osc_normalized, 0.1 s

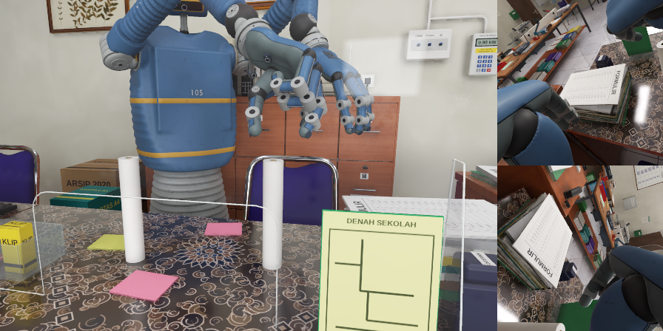R 988 -204 270, 37 -51 -78, 82 57 2, 47, tips 26 25 198, 27 125 200, 10 70 118, -19 65 106. L 823 87 256, 0 0 -100, -100 0 0, 154, tips 26 17 196, 37 -167 199, 7 -168 200, -22 -169 194. Camera 1500 -603 319, -83 53 -19, 54 84 0

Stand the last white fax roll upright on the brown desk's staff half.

[-0.049, 0.069, 0.032, 0.000, 0.000, 0.000, 0.39, 0.000, 0.000, 0.000, 0.000, 0.000, 0.000, 0.000, 0.000, 0.000, 0.000, 0.000, 0.000, 0.000, -0.001, 0.000, 0.000, 0.000, 0.000, -1.00, 0.000, 0.000, 0.000, 0.000, 0.000, 0.000, 0.000, 0.000, 0.000, 0.000, 0.000, 0.000]
